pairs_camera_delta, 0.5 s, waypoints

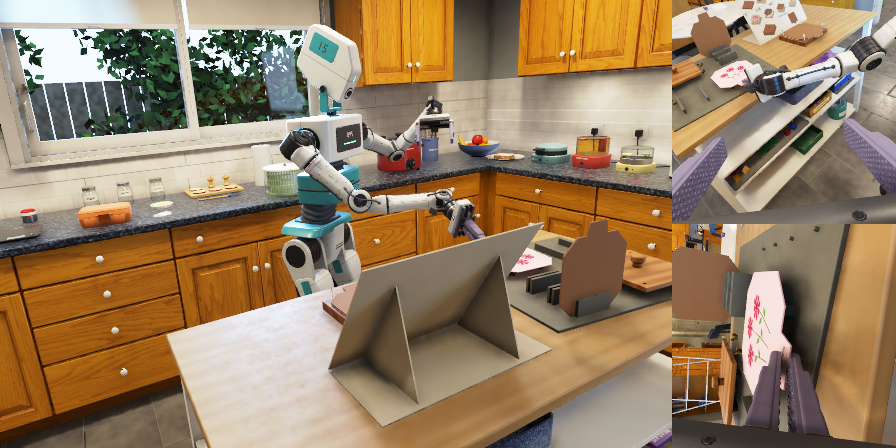R 480 67 1470, 36 60 -71, -9 78 61, 7. L 419 -352 1940, -13 73 -67, -97 3 22, 128. Base. Camera 535, -6 -96 -28

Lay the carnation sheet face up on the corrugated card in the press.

R: position x=-4 y=-37 z=-8 rotation rx=+1.4 ry=-0.3 rz=+0.5 grip=-7 | L: position x=+0 y=+0 z=+0 | base forward=+0 left=+0 turn_left=+0.0
